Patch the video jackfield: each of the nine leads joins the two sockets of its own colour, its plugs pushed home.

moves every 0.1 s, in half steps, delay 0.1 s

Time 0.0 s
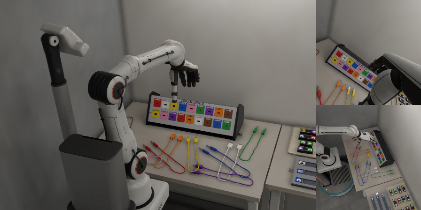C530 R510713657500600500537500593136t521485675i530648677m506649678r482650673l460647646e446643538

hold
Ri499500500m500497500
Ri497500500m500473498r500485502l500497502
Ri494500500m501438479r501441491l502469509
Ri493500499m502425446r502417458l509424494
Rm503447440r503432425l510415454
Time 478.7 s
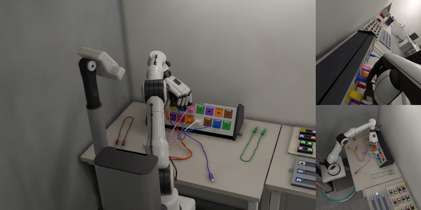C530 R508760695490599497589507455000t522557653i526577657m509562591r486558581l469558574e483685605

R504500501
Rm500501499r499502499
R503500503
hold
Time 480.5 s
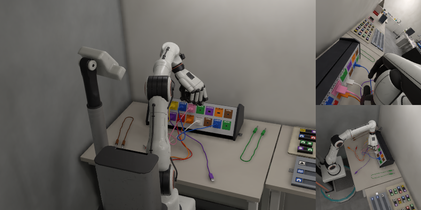C530 R527744676490600501584509447013t524542655i525591656m509562605r486557594l469557583e488672586

R612500440503510492500
R614510447503510492500l500499501
R618516454503508491500
R618526461505506491500
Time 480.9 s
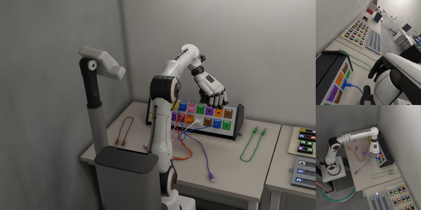C530 R552743664494600505580508441013t524542655i525591656m509562605r486557594l470556584e493669578

R618534467505504491500
R617542475505502491500
R614550483507500492500
R611560492512496491500
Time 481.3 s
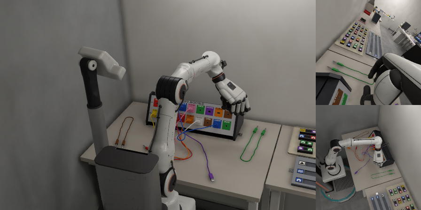C530 R581752657500600510579506439013t524542655i525591656m509562605r486557594l469556584e502671579

R601568502513494492500
R591578513517494495500
R578582525518492498500
R560580534520492498500
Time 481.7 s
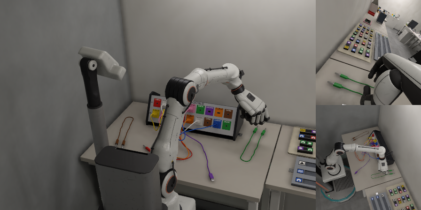C530 R602768659501598519581511443013t524542655i525591656m509562605r486557594l469556584e512676583

R542572536520492498500
R524550529513494498500
R512532521509496499500
R502512511
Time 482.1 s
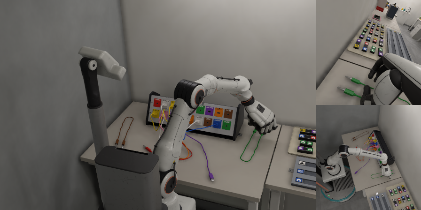C530 R610780666499596529584517448013t524542655i525591656m509562605r486557594l469556584e517680586

R499504502
R498500499503500499500
hold
hold
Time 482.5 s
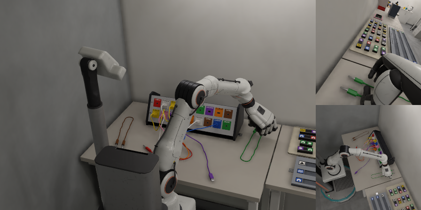C530 R611782668499595531585518450013t524542655i525591656m509562605r486557594l469556584e518680586

hold
hold
R498498499
R496498501
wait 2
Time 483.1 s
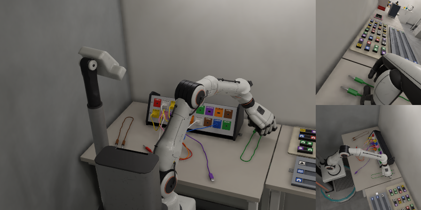C530 R610782668499595531584518450013t524542655i525591656m509562605r486557594l469556584e517680587

hold
R508504507
R517512517500498500500
R521526520
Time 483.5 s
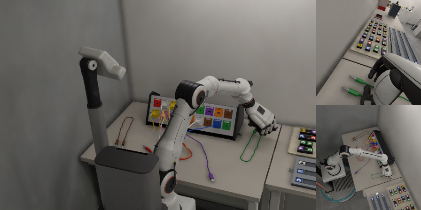C530 R611783669499595531585518450013t524542655i525591656m509562605r486557594l469556584e518681587

R519532517500496500500
R512534508
R504528501
R499520497
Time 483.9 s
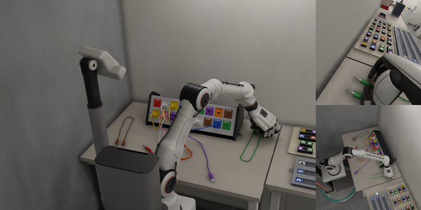C530 R615791673498595531586518451013t524542655i525591656m509562605r486557594l469556584e522686592

R499510497
R498504499
R498504499
Ri500501501
hold
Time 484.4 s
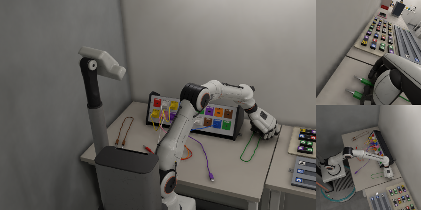C530 R615792672498595531586517451012t524542655i525590655m509562605r486557594l469556584e523687592

Rt500502500i500499501
Rt500505500i500497501
Ri500497501
Rt500504500i500496501
Rt500503500i500496501
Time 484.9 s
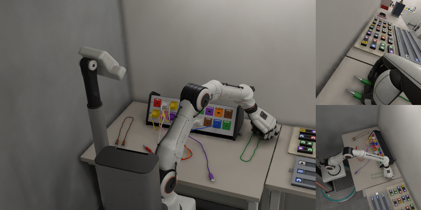C530 R615793672499595531586517451005t524547655i525586656m509562605r486557594l469556584e523687592

Ri500496501
Rt500503500i500496501
Rt500503500i500496501
Rt500504500i500496501
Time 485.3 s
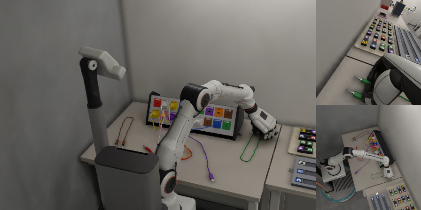C530 R615793672498595531586517451000t524550655i526581656m509562605r486557594l469556584e523687592

Rt500501499i500499500
Rt500502498i500498498m500500497r500501497l501500498
Rt501504498i501496498m500500496r500500496l501500497
Rm500500496r500500496l501501497
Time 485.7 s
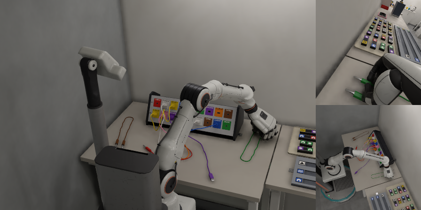C530 R615793672498595531586517451000t524550654i526580656m509562604r486557592l470556583e523687592

Rm500500496r500501497l500501497
Rr500501497
hold
R498496499r499500500l501500500
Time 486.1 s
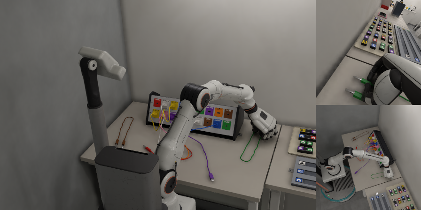C530 R615793672498595531586517451000t525551655i526580656m509562599r486558588l470557580e523687592

R496488499m500500501r500500501l501499501
R494474494
R491460484t500505498i500496498
R480456466497500497500m500500499r500501499l500501499
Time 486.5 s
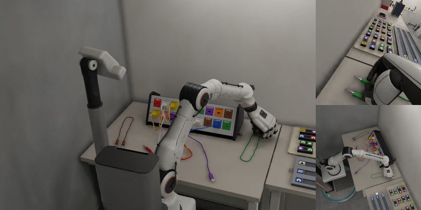C530 R614789672498595531586518451000t525551655i526580656m509562600r486558589l470556580e522686591

R470458447495500496500t500506498i501495498m500500498r499501498l500501498
R459466430493498495500t500506497i501494497m500501497r499501497l500501498
R453474418492498497500t500507497i501493497
R448478414491498497500
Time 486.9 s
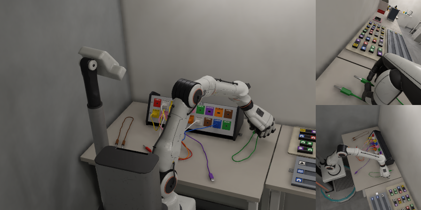C530 R607781659501596528587513452000t525552655i526580656m509562597r486558587l469557578e515677583

R446476419489498496500t501508496i502492496
R436466440484496498500t501509496i502491496
R426456463477494500500i502491495
R413446493469492504500t501510496i502490495
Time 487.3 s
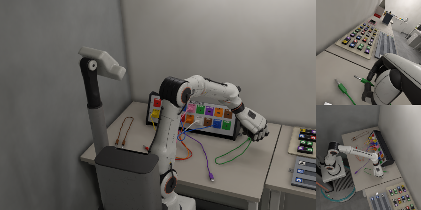C530 R593774642503598517588505453000t525552655i527579657m509563597r486558586l469557578e501667569

R401446516465492509500t501511495
R393456532462492512500i501489494
R391470540461492514500
R403486540466492513500t501512494i502488493
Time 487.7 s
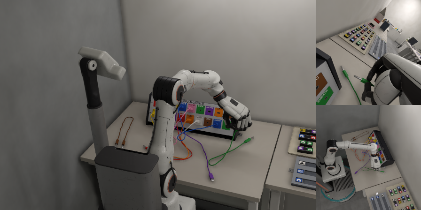C530 R573765645498600494591499458000t525552655i526579657m509563597r486558586l469557578e497667571

R426500535472494513500
R457506527480496510500t502513493i503487492m500500499r500500499l501500499
R479508518489498507500
R493506508t501514493i502486492r500501499
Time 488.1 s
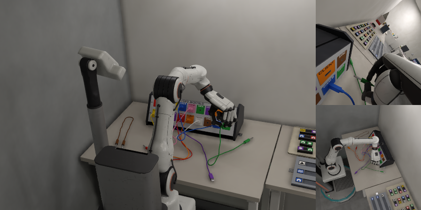C530 R559764651493597475592497461000t525552655i527579657m509563596r486558586l470557578e496671582

R497502501499500502500
Rt501516492i502485491m500500498r500501498l500500499
Rt501514493i502486492m500500496r500501496l500501497
Rt501513494i501487493m500500496
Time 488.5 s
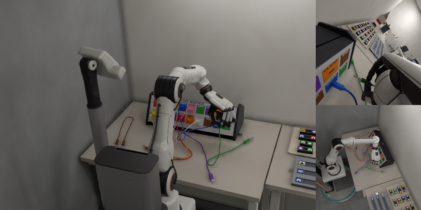C530 R558765652492596475592497461000t525552655i528579657m509563594r486559584l469557577e496672584

Rm500501496r500501497l500501497
R502498501r500502498l500501498
R507504511499500504500
R514512522498500506500
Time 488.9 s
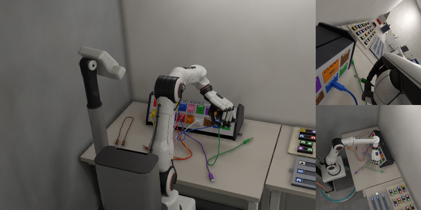C530 R559765652492596474592498461000t525552655i526579657m509564590r486561580l469559573e497672584

R516516527498500506500
R516514527500500506500
R509506516m500500499r499500499
R503500503t502515492i503485491
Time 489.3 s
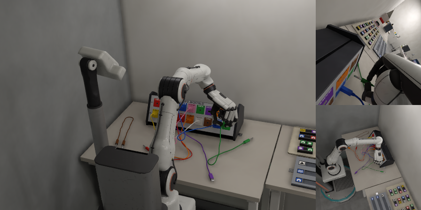C530 R562769658487595473592502461000t525552655i526579657m509564590r486561580l469559573e500677591

Rl501500499
Rt502513494i503487493
hold
hold
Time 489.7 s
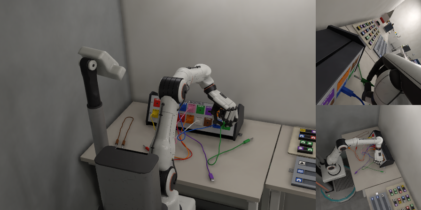C530 R562768658487596473592502461000t525552655i527579657m510564589r485561579l469559572e501677591

R501498498
hold
hold
R502500501
R504502506498500499500
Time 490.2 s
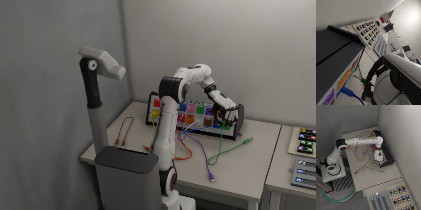C530 R562768658487596473592502461000t525552655i527579657m510564589r485561579l469559572e501677591

R506504508
R503506510
R504504508
R502502505
